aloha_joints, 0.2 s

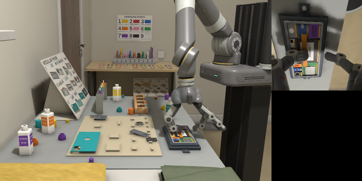R joints -14 44 32 107 -40 47 -115, 439 345 32, -8 2 -100, -96 26 9, 38, tips 0 -32 158, 30 125 157, 0 29 160, -30 124 157. Torso joints 728. Camera 914 1213 407, -29 -93 -23, -96 29 2
[-0.253, 0.761, 0.561, 1.872, -0.697, 0.820, -2.012, 0.25, 0.000, -0.032, 0.158, 0.030, 0.125, 0.157, 0.000, 0.029, 0.160, -0.030, 0.124, 0.157, 0.728]

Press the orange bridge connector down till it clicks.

[-0.262, 0.779, 0.550, 1.869, -0.703, 0.801, -1.999, 0.25, 0.000, -0.032, 0.158, 0.030, 0.125, 0.157, 0.000, 0.029, 0.160, -0.030, 0.124, 0.157, 0.728]
